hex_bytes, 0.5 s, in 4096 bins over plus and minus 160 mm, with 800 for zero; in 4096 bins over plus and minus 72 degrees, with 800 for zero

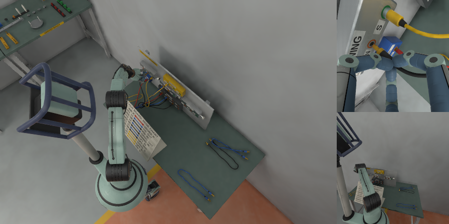R -223 1317 928, 41 82 39, -60 57 -56, 2, tips 0 -8 129, 9 2 133, -9 2 133. Base. Camera 2278, -2 90 43, 100 2 0

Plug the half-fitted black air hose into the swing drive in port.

8017A882C80D80C805FFF800800800800800800800800800800800800
